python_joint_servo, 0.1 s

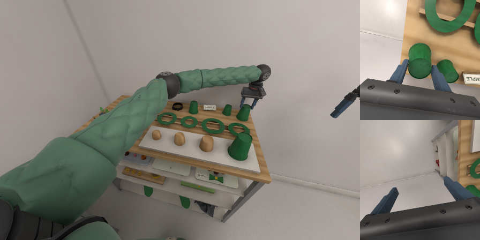R joints 97 78 -80 113 -82 105 -145, 639 -522 242, 0 0 -100, 0 100 0, 110. L joints 90 0 -89 64 89 -91 64, 872 -237 91, 0 0 -100, 1 100 0, 54. Torso joints 590. Base. Head 14 39. Camera 146 14 519, 74 19 -64, 25 -97 -1
right.servo_j([1.698, 1.368, -1.398, 1.966, -1.439, 1.825, -2.525])
right.gripper.move(0.110)
left.servo_j([1.570, -0.006, -1.548, 1.116, 1.551, -1.584, 1.116])
left.gripper.move(0.054)
torso.move(0.590)
base.move(0.000, 0.000, 0.000)
head.move(0.249, 0.687)

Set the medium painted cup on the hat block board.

left.servo_j([1.575, -0.004, -1.544, 1.121, 1.553, -1.590, 1.119])
left.gripper.move(0.052)
head.move(0.251, 0.688)
